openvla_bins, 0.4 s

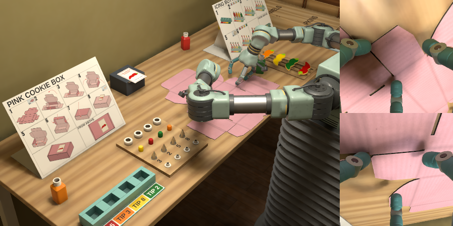R 321 -169 2094, -35 72 60, -88 -4 -47, 73, tips 0 -45 146, 39 22 147, -39 22 147. L 115 -26 1895, -13 57 81, -75 -60 30, 73, tips 0 45 147, 38 -22 147, -39 -22 147. Base. Camera 1123, 1 -81 -59

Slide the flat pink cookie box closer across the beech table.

156 142 109 128 128 128 133 128 128 128 128 128 128 128 128 128 156 142 110 128 128 128 135 128 128 128 129 128 128 128 128 128 128 128 128
